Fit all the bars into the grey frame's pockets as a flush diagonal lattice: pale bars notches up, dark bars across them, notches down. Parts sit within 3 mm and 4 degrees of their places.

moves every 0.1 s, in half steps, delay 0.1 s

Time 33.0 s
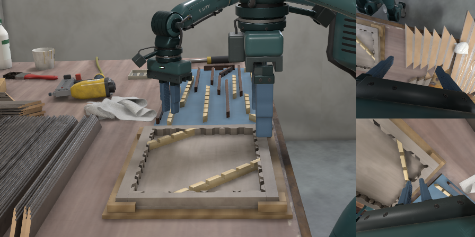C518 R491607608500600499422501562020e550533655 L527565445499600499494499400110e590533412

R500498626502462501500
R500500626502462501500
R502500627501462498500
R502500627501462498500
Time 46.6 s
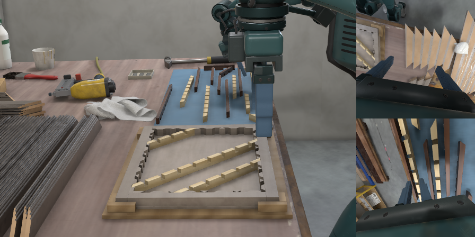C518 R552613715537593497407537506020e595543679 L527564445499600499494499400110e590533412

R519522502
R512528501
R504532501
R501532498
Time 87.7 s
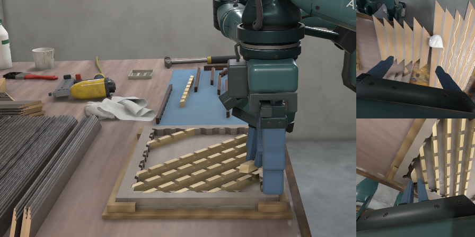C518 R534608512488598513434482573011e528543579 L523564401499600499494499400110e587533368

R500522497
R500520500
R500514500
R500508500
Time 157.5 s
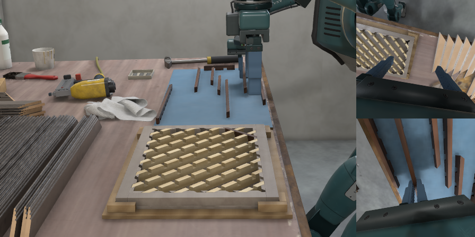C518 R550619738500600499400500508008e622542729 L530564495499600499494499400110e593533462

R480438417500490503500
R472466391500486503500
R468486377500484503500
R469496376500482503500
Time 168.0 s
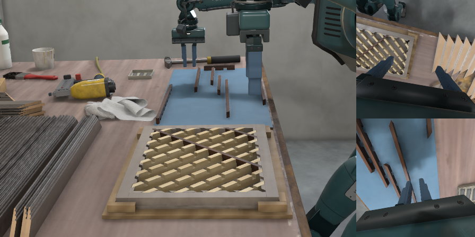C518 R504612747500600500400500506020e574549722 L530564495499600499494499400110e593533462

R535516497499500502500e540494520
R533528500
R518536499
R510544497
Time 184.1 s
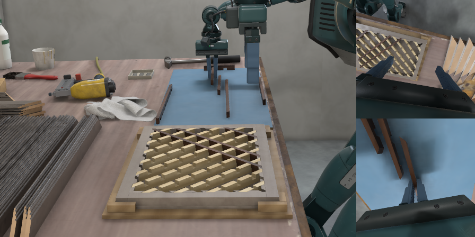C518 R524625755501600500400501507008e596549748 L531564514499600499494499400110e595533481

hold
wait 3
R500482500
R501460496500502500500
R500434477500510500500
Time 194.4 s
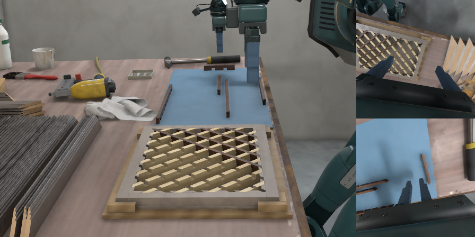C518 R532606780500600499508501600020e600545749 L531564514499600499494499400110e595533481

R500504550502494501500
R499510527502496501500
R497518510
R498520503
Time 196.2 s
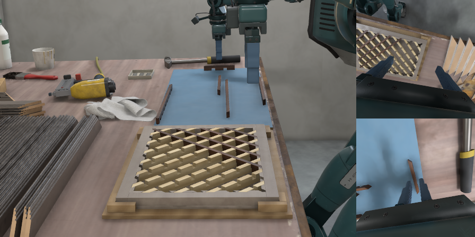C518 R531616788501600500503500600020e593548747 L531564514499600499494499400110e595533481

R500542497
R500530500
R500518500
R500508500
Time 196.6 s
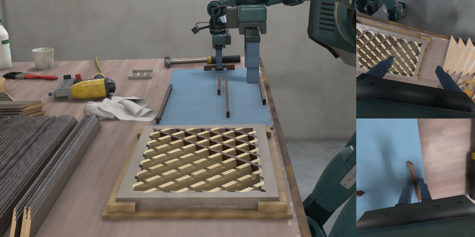C518 R532624787501600499503501600020e592551747 L531564514499600499494499400110e595533481

R500504500
hold
hold
R500500500500500500480
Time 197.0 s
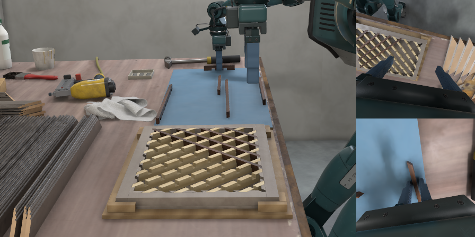C518 R532625787501600499503501600020e592551747 L531564514499600499494499400110e595533481

hold
hold
hold
hold
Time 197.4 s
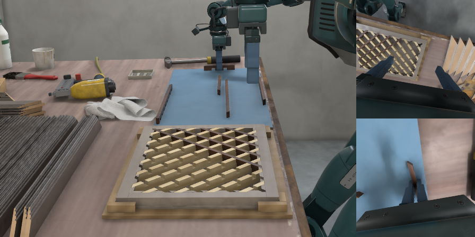C518 R532625787501600499503501600008e592551747 L531564514499600499494499400110e595533481

hold
R500482500
R500460497
R496432485500494500500
R493414467500486500500
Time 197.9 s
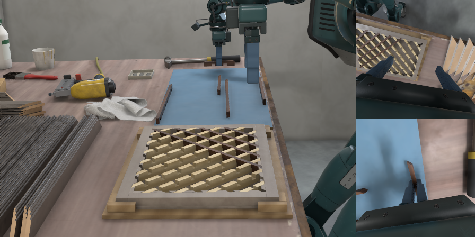C518 R531619786500600500502500600008e593550747 L531564514499600499494499400110e595533481

R482426434497474500500
R475452403496464499500
R472478388497458498500
R471492383497454498500
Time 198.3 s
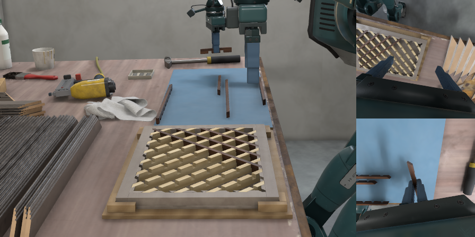C518 R527605770500600499480501598008e598546748 L531564514499600499494499400110e595533481

R469500379496452499500
R469502379494452498500
R470502381495454496500e462498494
R470502381497454498500
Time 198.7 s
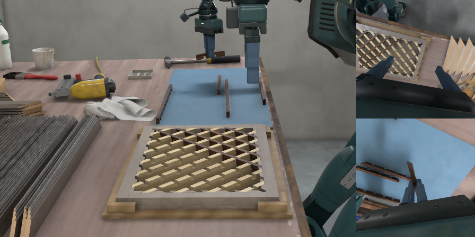C518 R521605744503600497447504585008e596546748 L531564514499600499494499400110e595533481

R470500381497454498500
R471500383497454498500
R471500383497454498500
R471500383497454498500
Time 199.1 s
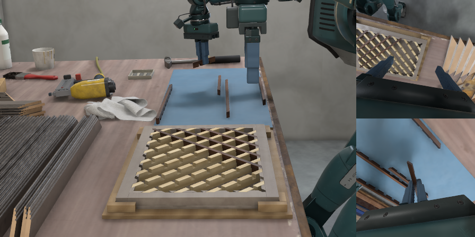C518 R515605719506600496421507562008e585547745 L531564514499600499494499400110e595533481

R470500384498454496500
R471500383498454496500
R470500384500456497500e422502448
R470500384500456497500e420498440
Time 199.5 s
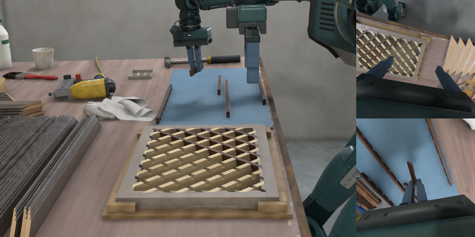C518 R509605693510600498405510531008e569549737 L531564514499600499494499400110e595533481

R470500384498454496500
R471500383498454496500
R471500383500454497500
R471500385500454497500
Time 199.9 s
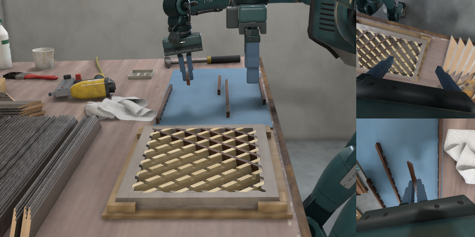C518 R502605667513599501401513496008e551550721 L531564514499600499494499400110e595533481

R470498384500454497500
R470498384501454498500
R471500385501454498500
R472502388501456498500
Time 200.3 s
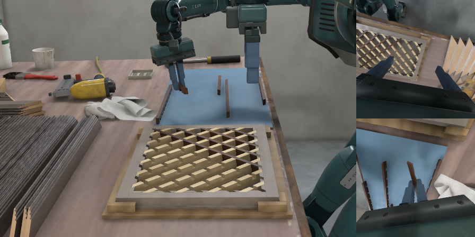C518 R496605642514599506409516462008e538550699 L531564514499600499494499400110e595533481

R472500398501460498500
R475498413501466498500
R483500439500476500500
R489500464500486500500
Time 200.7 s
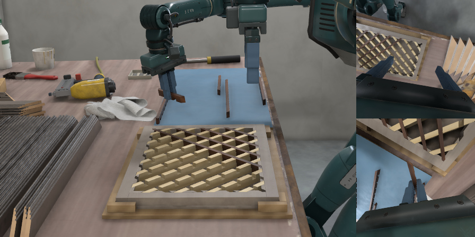C518 R491605621514598511423518438008e533548673 L531564514499600499494499400110e595533481

R494500485500494500500
hold
hold
hold
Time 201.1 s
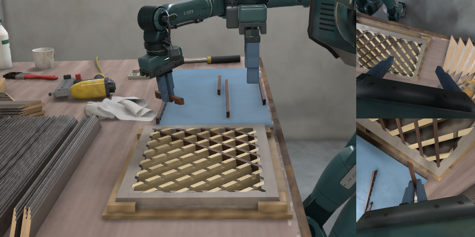C518 R490605618513598512426518435008e533548667 L531564514499600499494499400110e595533481

B500501500
B500503500
B500506500
B500510500
B500513500
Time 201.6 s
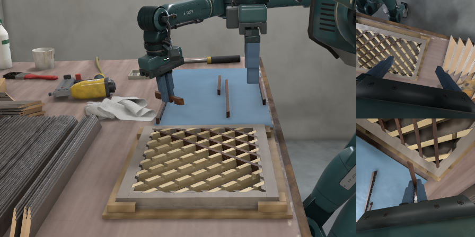C518 R490605617513598512426518435008e533548666 L531564513499600499494499400110e595533480

B500516500
B500519500
B500522500
B500524500
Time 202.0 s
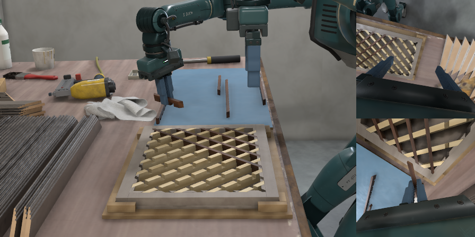C518 R489605610513598512426518435008e533548659 L531564506499600499494499400110e594533473

B500527500
B500529500
B500531500
B500533500
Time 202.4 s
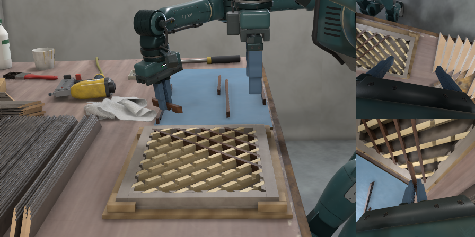C518 R489605598513598512426518435008e532548647 L530564494499600499494499400110e593533461

B501535500
B501536500
B500537500
B500538500
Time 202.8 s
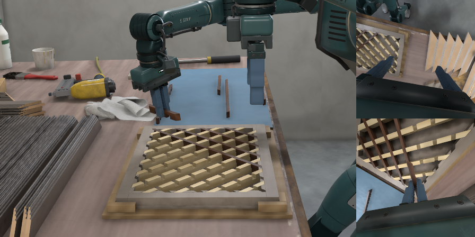C518 R487605583513598512426518435008e531548632 L529564479499600499494499400110e592533446

B500539500
B500539500
B500539500
B500539500
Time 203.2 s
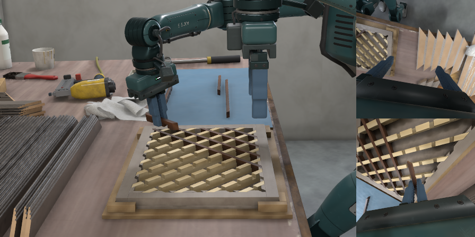C518 R486605566513598512426518435008e530548615 L528564462499600499494499400110e591533429

B500539500
B500537500
B500536500
B500535500
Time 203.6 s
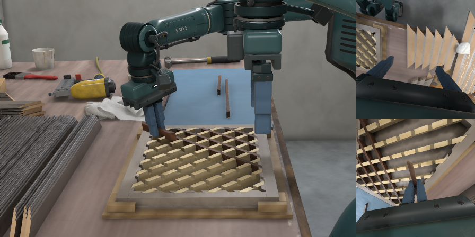C518 R485605549513598512426518435008e529548599 L527565445499600499494499400110e590533413

B500534500
B500532500
B500529500
B500527500
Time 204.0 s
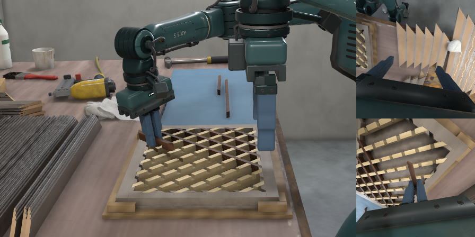C518 R485605535513598512426518435008e528548584 L526565431499600499494499400110e589533398

B501525500
B501522500
B500519500
B500516500
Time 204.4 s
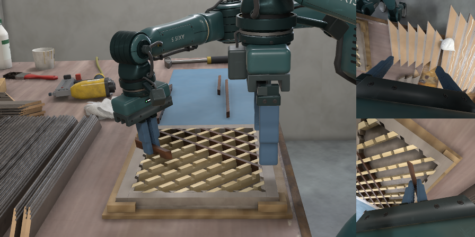C518 R484605524513598512426518435008e527548573 L525565420499600499494499400110e588533387

B500513500
B500510500
B500507500
B500504500
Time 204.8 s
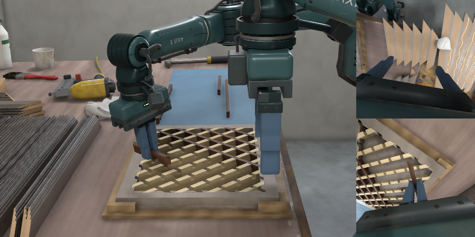C518 R483605518513598512426518435008e527548567 L524565414499600499494499400110e588533381

hold
hold
hold
R500510503
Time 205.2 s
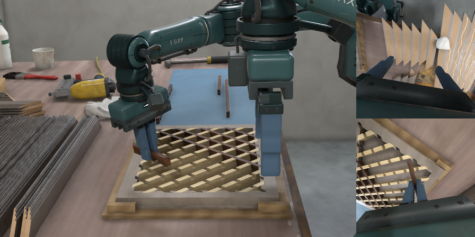C518 R483605517513598512426518435008e527548566 L524564413499600499494499400110e588533380

R501520506
R501528508
R498532509
R498530506
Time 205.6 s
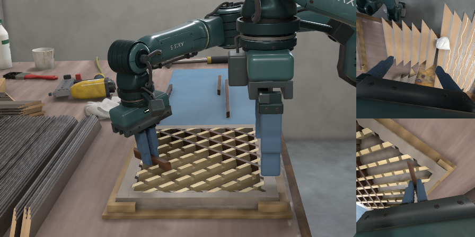C518 R483608518513598512426518435008e527550567 L524564413499600499494499400110e588533380

R500524503
R500518500
R500514500
R500510500
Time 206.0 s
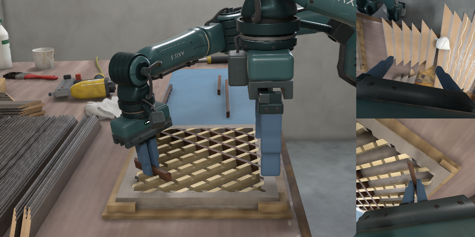C518 R483614519513598512426518435008e527553567 L524564413499600499494499400110e588533380

R500506500
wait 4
R500500500
hold
hold
R501512498
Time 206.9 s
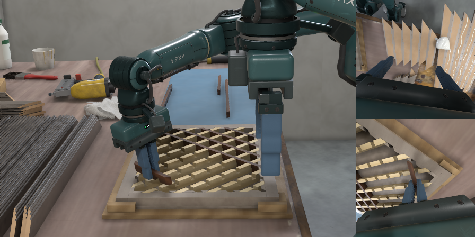C518 R483616519513598512426518435008e527553567 L524564413499600499494499400110e588533380

R500524497498500499500
R500524497
R500516500
R498508499
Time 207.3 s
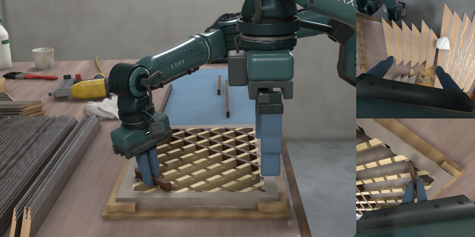C518 R483619518514598511426518435008e528555566 L524564413499600499494499400110e588533380

R497510498
R495510496498500503500
R495510496494500505500
R497504498490500510500
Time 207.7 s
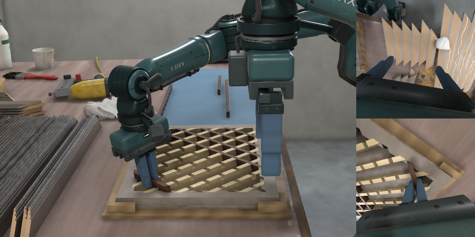C518 R483620518513599511426517435008e528556565 L524565413499600499494499400110e588533380

R497504498489500514500
R497506500488500516500
R500506500488500513500
R500508500491500508500
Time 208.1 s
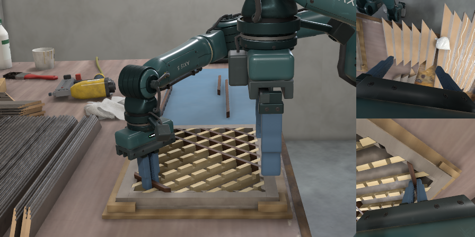C518 R483621518504600503425505434008e528557574 L524564413499600499494499400110e588533380

R500508500
R500510500
R500510500
R500506500
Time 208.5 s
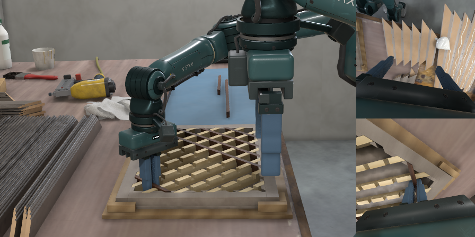C518 R483623518500600499425500434008e528558577 L524564413499600499494499400110e588533380

hold
hold
R500504500500500500510
R500504500500500500509
hold
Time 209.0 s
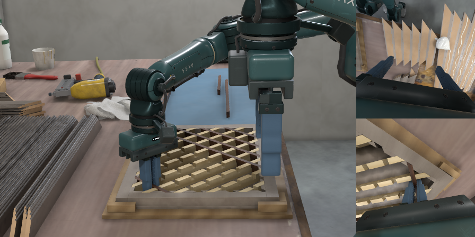C518 R483624518500600499425500434010e528558577 L524564413499600499494499400110e588533380

hold
R500490500
R500472500
R501446506500502500500
